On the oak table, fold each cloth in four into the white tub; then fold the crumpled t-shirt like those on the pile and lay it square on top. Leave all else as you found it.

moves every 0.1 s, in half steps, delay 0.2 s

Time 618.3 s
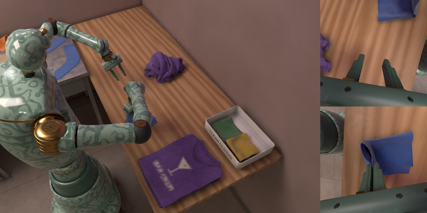C550 R456774465484599504564508576003e474705391 L436761526543586471420522445040e344695561

R523510523489498509500
R523510523490500508500
R522510520494500505500
R521514519
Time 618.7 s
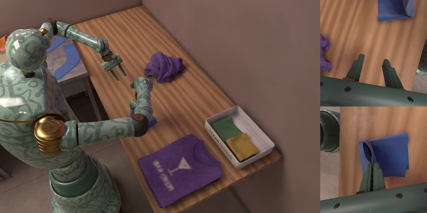C550 R461776470476597496563518576003e472706400 L436761526543586471419522445040e344695561

R519516518
R517516517498500499500
R517516517
R517516517500498500500
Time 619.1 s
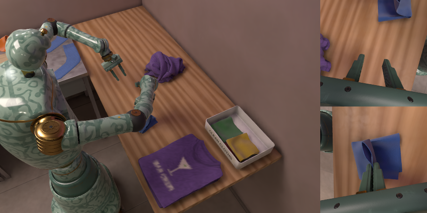C550 R465780474474596494562521575003e468708407 L436761526543586471419522445040e344695561

R517520517
R517524517502500497500
R517526517503500495500
R517522517503500495500
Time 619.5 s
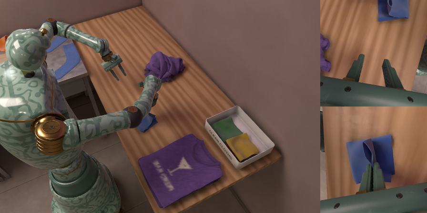C550 R468783478474596493561522576003e464710414 L436761526543586471419522445040e344695561

R510514510
R502504504
hold
hold
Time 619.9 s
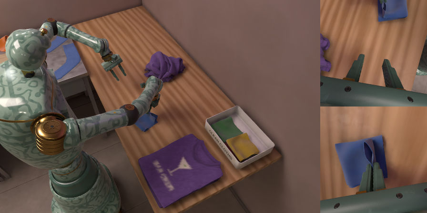C550 R471788481476597495562519576003e460713419 L436761526543586471419522445040e344695561

R502502501504498498510
R505506503506496495519
R508504506506496495500
R510500510507498493510
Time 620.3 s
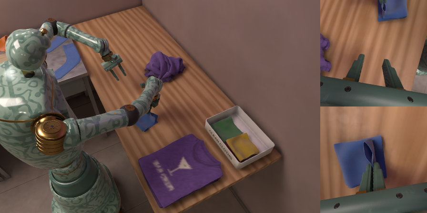C550 R472788481478597497561517577017e460713418 L436761526543585471419522445040e344695561

R511498512507500493500
R511498512507500493505
R512498514509500494500
R515498513510500492505
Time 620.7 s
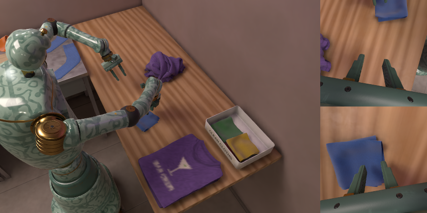C550 R474789483482598501561510579037e461713417 L436761526543585471419522445040e344695561

R515498513509500491500
R514494512509500491500
R509486509506500495500
R503478502504500498503
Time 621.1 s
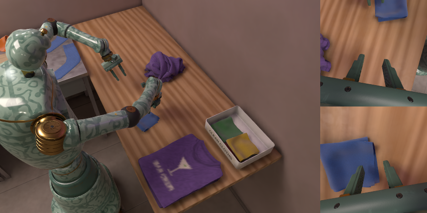C550 R477788486488599507561502579042e461713416 L436761526543585471419522445040e344695561

R500474500502500497500
R498474499502500497500
R498472499
R498474499503500500500e511480491
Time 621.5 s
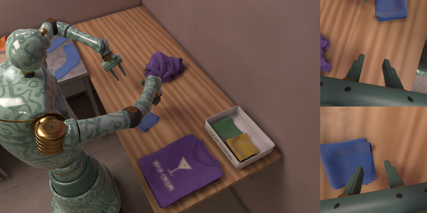C550 R478784487491599510561498579045e463711414 L436761526543585471419522445040e344695561

R500484500e507486493
hold
hold
hold
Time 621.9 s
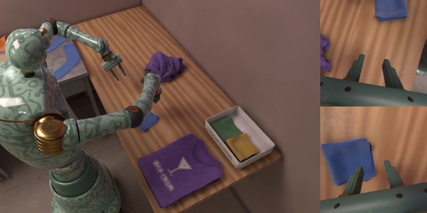C550 R478780487491599512561496579045e466708412 L436761526543586471419522445040e344695561

hold
hold
R486510485495504497503
R476520471490508493504
R471524465489512492500
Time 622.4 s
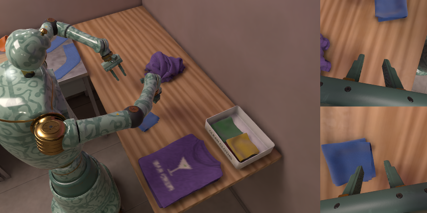C550 R478780487491599511562496579045e466708412 L436761526543585471419522445040e344695561

R471522465489512495500
R470522467489510495500
R473522469489510495500
R483524479491506496500
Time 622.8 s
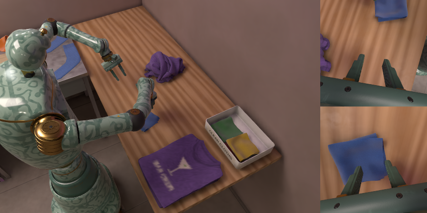C550 R471785480497600504568499574049e467709409 L436761526543585471419522445040e344695561

R494526491
R498528499
R500528500
R498526499
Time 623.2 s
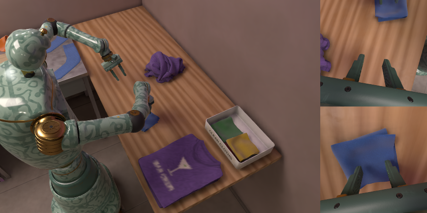C550 R469791476499600499570501571049e467710408 L436761526543585471419522445040e344695561

R500524500
R500516500
hold
hold
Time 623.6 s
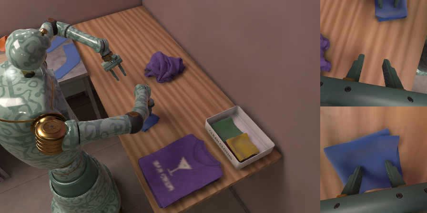C550 R469796476499600499570501571048e465714409 L436761526543586471419522445040e344695561

hold
R489502488
R478502475
R473502469
R473502469e514492476
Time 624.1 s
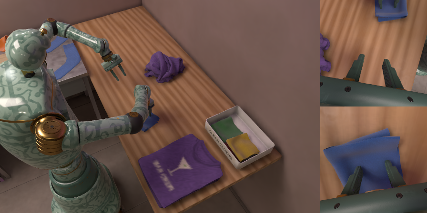C550 R468796476500600499570501571049e465714408 L436761526543585471419522445040e344695561

R472502470
R470502469499498502500
R471502468
R473502469
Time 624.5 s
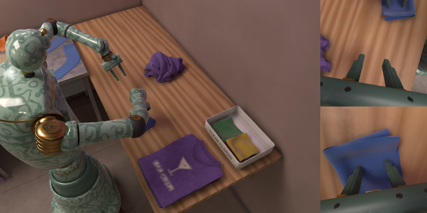C550 R462796470500600500570500571049e468713403 L436761526543585471419522445040e344695561

R474502467
R473502469499498502500
R471502468
R471502468
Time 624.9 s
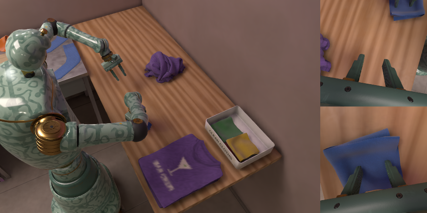C550 R457796464500600500569500572049e470712398 L436761526543585471419522445040e344695561

R473502469
R471502468499498502500
R472502466
R471502468
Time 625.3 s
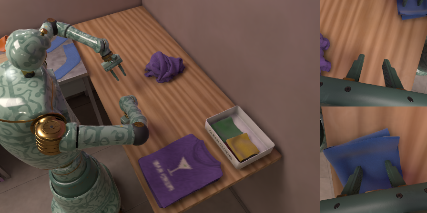C550 R452796458500600500569500573049e472712394 L436761526543585471419522445040e344695561

R473502469
R475502470498498499500
R482502480
R492502490
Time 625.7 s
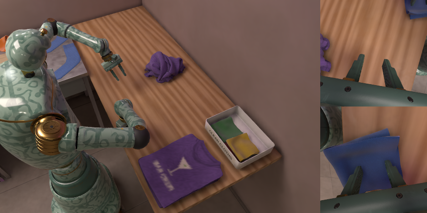C550 R446796452499600500568500573049e473712390 L436761526543585471419522445040e344695561

hold
hold
R497486498501500498500
R497468498503500495500
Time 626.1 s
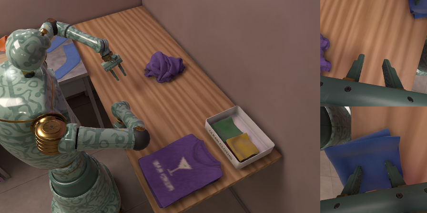C550 R444796449500600500568500574049e473712389 L436761526543585471419522445040e344695561

R498458499504500491500
R500460497505500489500
R497472493514498488500
R496486488521496483503
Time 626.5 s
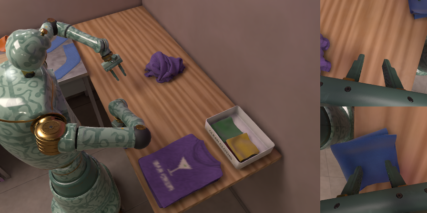C550 R444790449504600502568496574049e474709388 L436761526543585471419522445040e344695561

R494492481525496481500
R494492481527496480500
R494490484527496480500
R494490484525496481500
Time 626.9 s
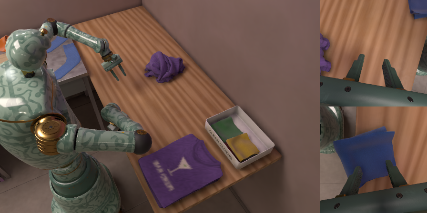C550 R443786446516597518564476573052e475708382 L436761526543585471419522445040e344695561

R493490483525496481500
R493490483527496480500
R493490483527496480500
R491492481527496480500
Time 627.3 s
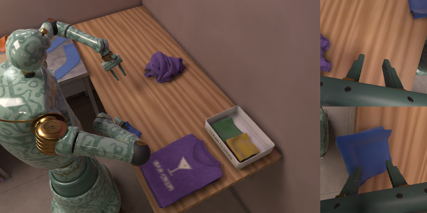C550 R442784443529588537557453568052e474713373 L436761526543585471419522445040e344695561

R482498473525496478500e478534458
R470506462525496478503e469544454
R464512458525496478500e455556439
R462512456526498477500e443560428
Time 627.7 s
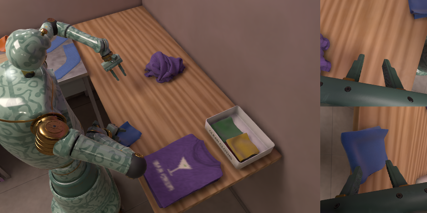C550 R439783438540575553547434558053e470720363 L436761526543585471419522445040e344695561

R462512456526498477500e438552428
R465514459525498478500e440542436
R477528477519498484500e452534457
R489542495514498488503e464530482
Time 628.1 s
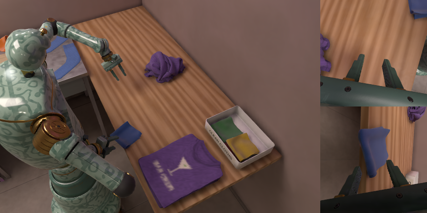C550 R431785429549557566535418545055e459731350 L436761526543585471419522445040e344695561

R498550503511498491500
R499548504509498494500
R499530504505500496500
hold
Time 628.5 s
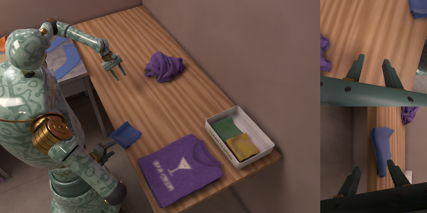C550 R429794428553545572527411536058e450738345 L436761526543585471419522445040e344695561

hold
hold
R508498510
R516498523
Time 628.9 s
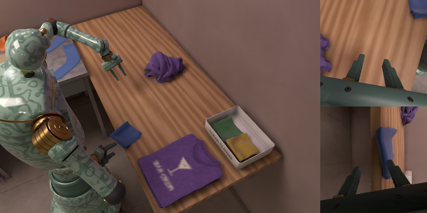C550 R429797428554544572526410535058e449740346 L436761526543585471419522445040e344695561

R518498530
R517496531
R515496530
R517498529
